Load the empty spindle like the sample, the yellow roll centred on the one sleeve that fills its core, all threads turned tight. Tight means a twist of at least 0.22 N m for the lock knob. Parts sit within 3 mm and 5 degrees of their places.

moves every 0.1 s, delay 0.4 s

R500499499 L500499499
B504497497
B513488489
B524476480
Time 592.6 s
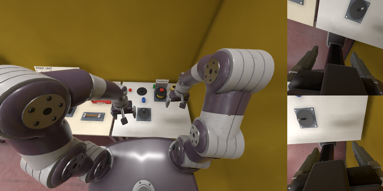C555 R548651336500600500600500509094e546540291 L473644312499600500600501509094e455535270

B533467472
B536465470
B533468472
B525476479
B514487489
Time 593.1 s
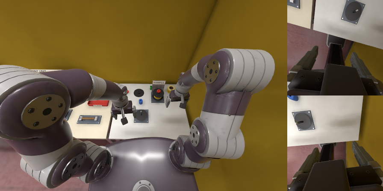C555 R549650337501600501600499509094e546540292 L474644313500600500600500509094e456535270

B510497497
B518501500
B529501500
B532500500
B524500500
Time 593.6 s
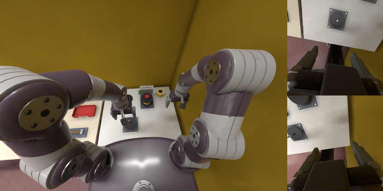C555 R547651334500600500600500509094e543539287 L471644310499600499600501509094e453534266

hold
hold
hold
L498498492
hold
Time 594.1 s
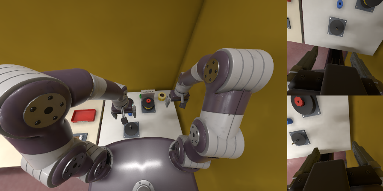C555 R548652334500600499600500509094e546540286 L473645311499600498600501509094e455535265

hold
R500502506
hold
hold
hold
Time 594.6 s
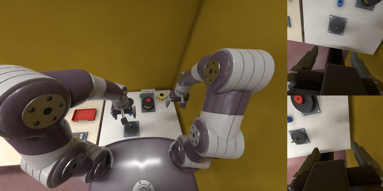C555 R548651336500600500600500509094e546540292 L473644313499600500600501509094e456535271

L498509506500501500472
L498520517
L498533525500502500500
L497541528501503499500
L496546527501504500500
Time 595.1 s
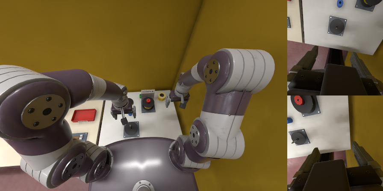C555 R548651336500600500600500509094e546540291 L473644312499600500600501508093e455535270

L496547527501505500500
L497547527501505500500
L496546527501505500500
L496546527502506500500
L496547527502506500500
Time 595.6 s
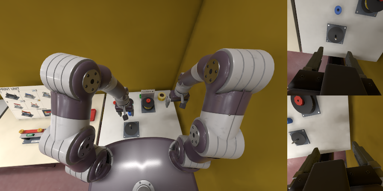C555 R548651336500600500600500509094e546540290 L471664325500600499600500503066e461543291

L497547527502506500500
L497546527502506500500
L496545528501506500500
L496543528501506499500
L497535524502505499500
